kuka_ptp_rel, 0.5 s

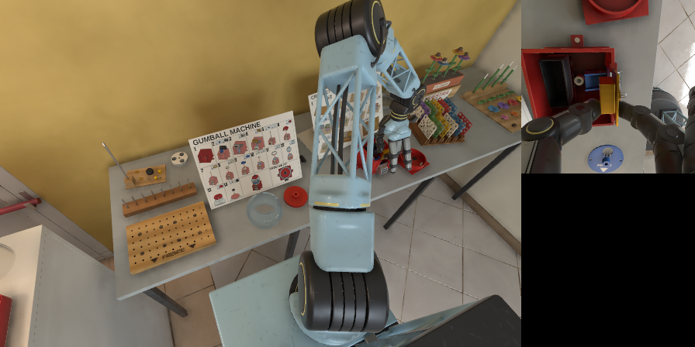R joints 24 55 -42 94 37 48 105, 474 -575 126, -11 -4 -99, -99 6 10, 15, tips 0 -20 175, 30 108 170, 0 18 177, -30 95 176. Torso joints 626. Base. Camera 9 175 919, 56 -23 -80, -38 -93 0

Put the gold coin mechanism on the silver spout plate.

PTP_REL {A1 0.60, A2 1.38, A3 0.98, A4 -0.05, A5 0.88, A6 -1.42, A7 -0.44}
GRIP(0.0)
